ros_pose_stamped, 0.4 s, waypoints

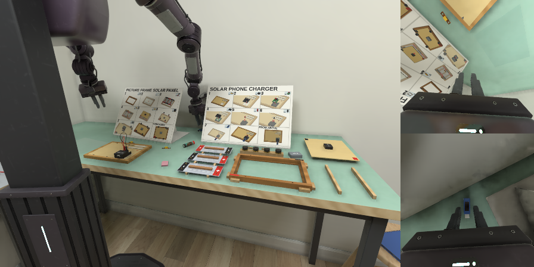R 589 -403 45, 19 -17 -97, -65 -76 0, 29. L 436 101 204, 50 4 -87, -30 95 -13, 17. Base. Camera -569 -408 356, 95 1 -31, 0 -100 -4
right_pose: {position: {x: 0.5891, y: -0.4028, z: 0.0450}, orientation: {x: 0.930, y: -0.345, z: 0.120, w: 0.045}}
right_gripper: {position: 0.0289}
left_pose: {position: {x: 0.4365, y: 0.1014, z: 0.2040}, orientation: {x: -0.164, y: 0.952, z: -0.022, w: 0.256}}
left_gripper: {position: 0.0167}
base: {forward: 0.0000, left: 0.0000, turn_left: 0.000}

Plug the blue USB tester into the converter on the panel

right_pose: {position: {x: 0.5897, y: -0.4020, z: 0.0372}, orientation: {x: 0.921, y: -0.368, z: 0.120, w: 0.048}}
left_pose: {position: {x: 0.4357, y: 0.1009, z: 0.2044}, orientation: {x: -0.164, y: 0.952, z: -0.023, w: 0.256}}
base: {forward: -0.0002, left: 0.0000, turn_left: 0.000}
